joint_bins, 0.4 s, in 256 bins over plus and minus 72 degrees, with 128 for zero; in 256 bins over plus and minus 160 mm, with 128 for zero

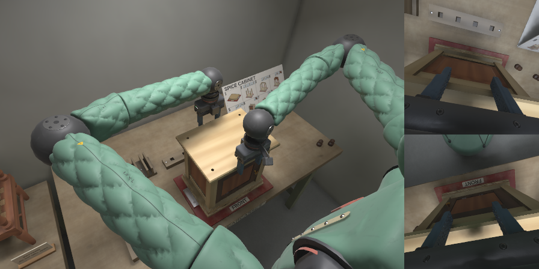R joints 91 36 -98 140 85 -85 104, 452 -42 299, -2 -2 -100, -1 100 -2, 71. L joints 94 25 -101 106 91 -80 -100, 712 -40 299, 1 -1 -100, 1 -100 1, 70. Torso joints 734. Base. Camera 128 362 998, 57 -36 -74, -53 -85 1

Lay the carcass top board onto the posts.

127 128 127 128 126 128 128 163 127 128 128 128 127 129 128 162 128 128 128 128
